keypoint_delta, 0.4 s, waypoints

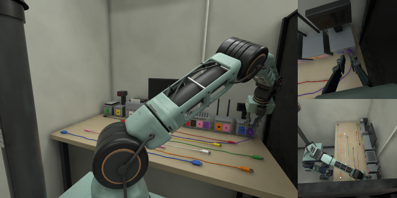R 541 279 731, 18 87 46, 93 0 -36, 19. Base. Camera 363, 0 19 98, 100 -2 0

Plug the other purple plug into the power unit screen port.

R388486509454501491450502522
